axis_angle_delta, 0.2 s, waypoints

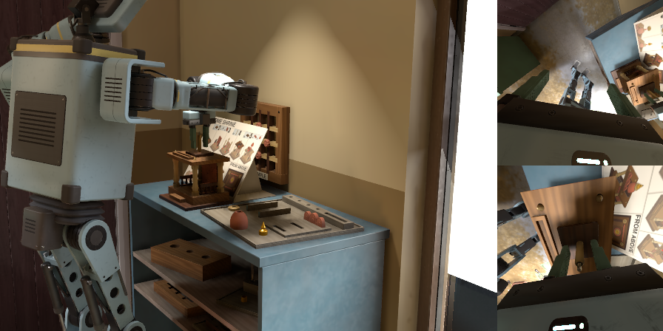R 433 -102 206, -1 -1 -100, 97 -26 -1, 40. L 335 293 420, 0 0 -100, 46 -89 0, 110. Base. Camera -1262 -1600 610, 78 59 -21, 60 -80 0

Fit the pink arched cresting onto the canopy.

right position: 0.0 0.0 2.8; rotation: 0.22 -0.27 -0.94 0.9
left position: 0.0 0.1 0.0
base: 0.0 0.0 0.0
